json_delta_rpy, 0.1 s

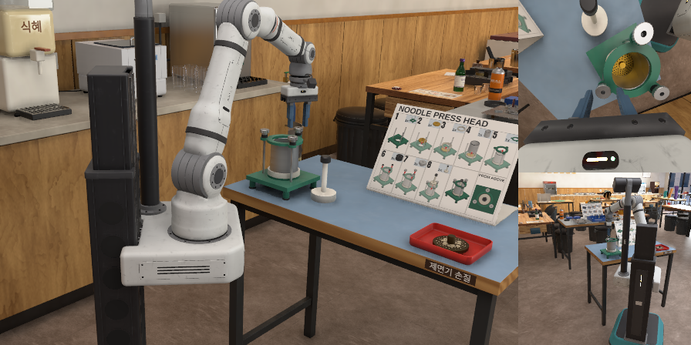R 379 411 206, -1 -1 -100, -94 -33 1, 44. Base. Camera 49 -1415 656, 11 94 -32, 99 -11 3

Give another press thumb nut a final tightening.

{"arm": {"position": {"x": -10.8, "y": -2.4, "z": 2.1}, "rotation": {"roll": 0.0, "pitch": 0.0, "yaw": 10.9}}}
